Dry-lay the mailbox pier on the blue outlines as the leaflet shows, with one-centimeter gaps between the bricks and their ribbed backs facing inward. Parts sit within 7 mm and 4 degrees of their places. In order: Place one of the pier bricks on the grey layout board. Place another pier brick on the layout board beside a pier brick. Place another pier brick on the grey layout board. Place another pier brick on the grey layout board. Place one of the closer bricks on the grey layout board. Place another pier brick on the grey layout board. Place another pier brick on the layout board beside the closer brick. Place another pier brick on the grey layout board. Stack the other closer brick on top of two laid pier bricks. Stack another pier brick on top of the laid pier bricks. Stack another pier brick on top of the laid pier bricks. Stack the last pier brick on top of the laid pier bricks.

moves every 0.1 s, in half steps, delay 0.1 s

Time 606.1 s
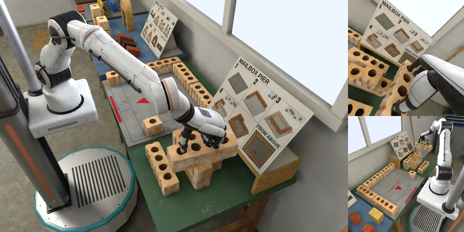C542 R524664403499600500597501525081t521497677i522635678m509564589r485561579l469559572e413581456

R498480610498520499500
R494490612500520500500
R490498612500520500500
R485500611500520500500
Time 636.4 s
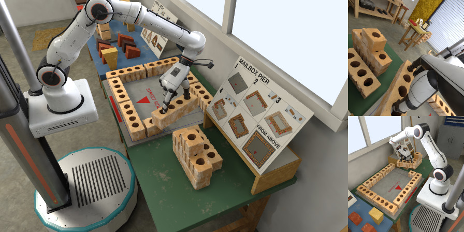C542 R504695489499600499422499438081t522498677i521635678m509564589r486561579l469559572e435591501

R529496539502526497500
R524496535502524497500
R517494530501520498500
R513496527501516498500
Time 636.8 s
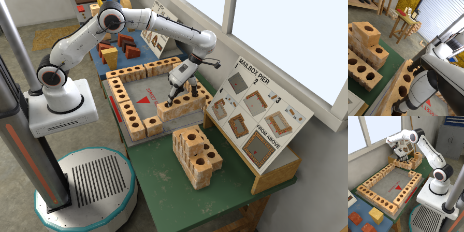C542 R511696498500600500411500454081t522498677i521635678m509564589r486561579l469559572e441600503

R507498518501510498500
R504500511501506498500
R501496506501504498500
R499492504
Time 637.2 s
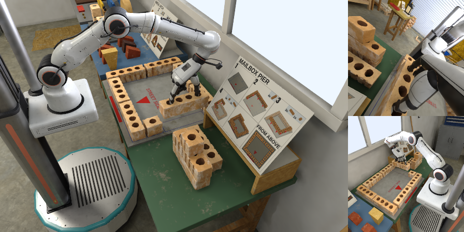C542 R513698502500600500408500461081t522498677i521635678m509564589r486561579l469559572e443603504

R499488502501502498500
hold
hold
hold
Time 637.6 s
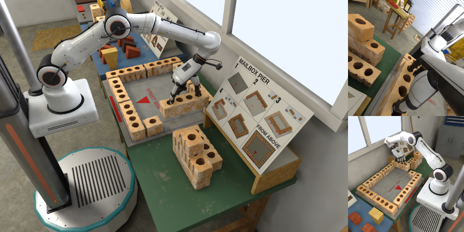C542 R513699502500600500408501462081t522498677i521636678m509564589r486561579l469559572e443603503

hold
R496488499
hold
R496488499
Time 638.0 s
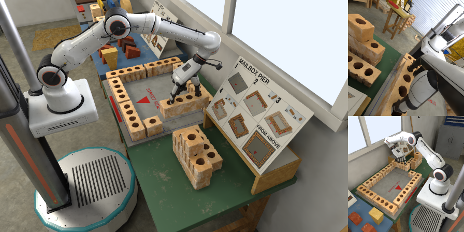C542 R513699502500600500408501462081t522498677i521636678m509564589r486561579l469559572e443603503

hold
hold
R496502499500498500500
R496516499
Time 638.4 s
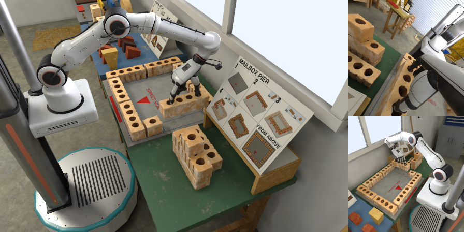C542 R512699502501600500408501461081t522498677i521635678m509564589r486561579l469559572e443603503

R496532499
R498538499498500499500
R498546499
R497544500
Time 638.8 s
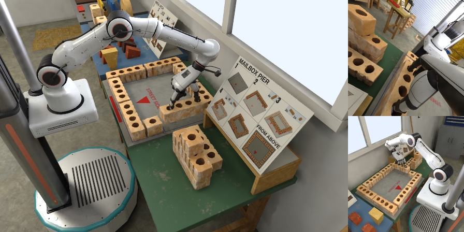C542 R512711502500600499408500461081t522498677i521636678m509564589r486561579l469559572e446608504

R497538500
R497530500
R498518499
R498506499
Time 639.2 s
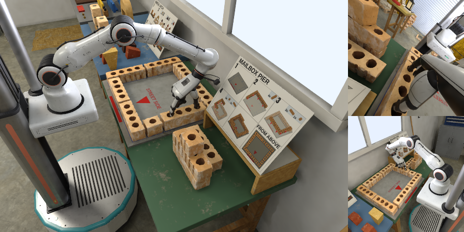C542 R512720502500600499408500461081t522498677i521636678m509564589r486561579l469559572e448612504

R497498500
R497498500
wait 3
R497506500t500514502i500486502
R497504500t499500500i500500501
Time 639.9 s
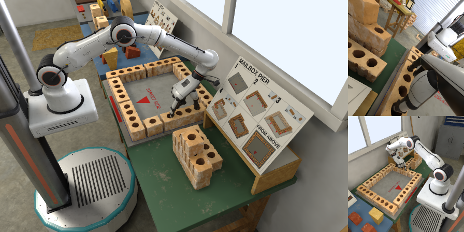C542 R512721502501600500408500461081t522497677i521636678m509564589r486561579l469559572e448613504

R497500500t500499500i500501500
R497498500t500499500i500501500
R497494500t500499500i500501500
R497488500t500499500
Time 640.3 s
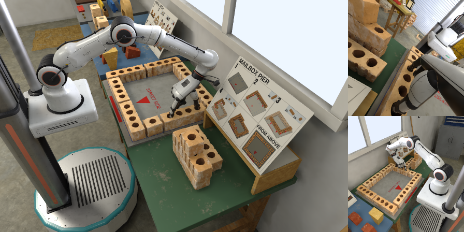C542 R512720502501600500408500461086t522495677i521639678m509564589r486561579l469559572e448612504

R498480499t500499500
R498474499
R498472499t500499500m500498507r500500504l500499502
R498476499i500501500m500499508r500499506l501497507
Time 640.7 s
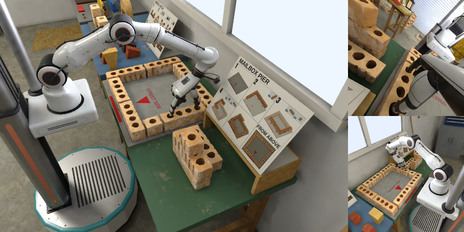C542 R512716502501600500408501461087t522493677i521639678m509563591r486561580l468559573e447610504

R498486499m500500508r500498505l501498505
Rt499499500m500500508r500497508l502497505
Rm500499507l501498504
Rm500499505r500498506
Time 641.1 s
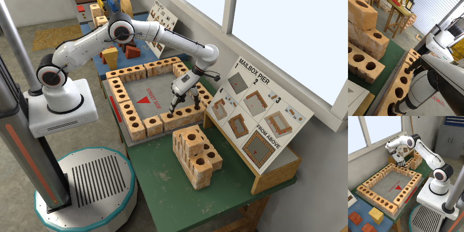C542 R512714502501600500408501461088t521492677i521640678m509562603r486558590l470555581e447609504

R497496498t500503500i500498500m500499503r500499504l500501504
R498484486t500509500i500493500
R501470471t500512500i500490500
R502456450498500499500t500512500i500491499
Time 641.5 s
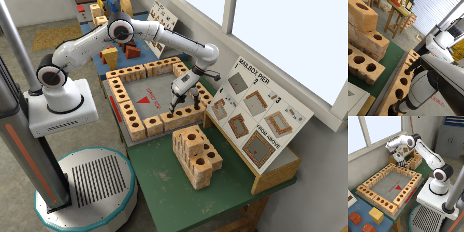C542 R513711499501600500408501461074t521501677i521632679m509561606r486557594l470555584e446607503

R502448430497500500500t500505500i500491500
R503444415497500500500t500504500i500497500
R506442408496502499500t500501500i500499500
R506442405t500508500i500493500m500500497r500501497l501500498
